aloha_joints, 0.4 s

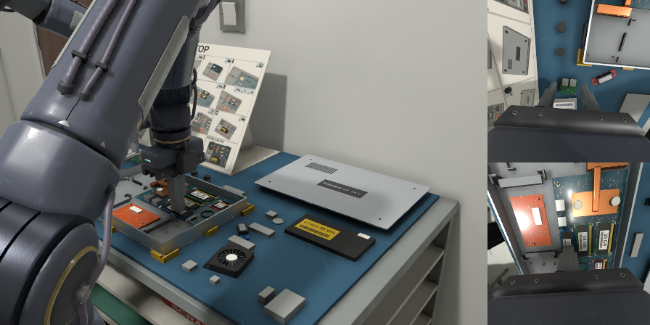R joints -27 55 10 90 -32 52 -33, 442 54 39, 0 -1 -100, 100 0 0, 0. L joints 15 45 8 73 -29 62 -85, 568 317 61, 0 0 -100, -100 0 0, 46. Torso joints 530. Base. Camera -31 -531 431, 69 61 -39, 66 -75 -2
[0.254, 0.790, 0.136, 1.278, -0.505, 1.075, -1.486, 0.42, -0.470, 0.956, 0.168, 1.577, -0.564, 0.902, -0.569, 0.00, 0.530, 0.000, 0.000, 0.000]

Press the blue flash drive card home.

[0.254, 0.792, 0.136, 1.274, -0.505, 1.077, -1.487, 0.42, -0.467, 0.976, 0.161, 1.575, -0.571, 0.884, -0.567, 0.00, 0.530, 0.000, 0.000, 0.000]
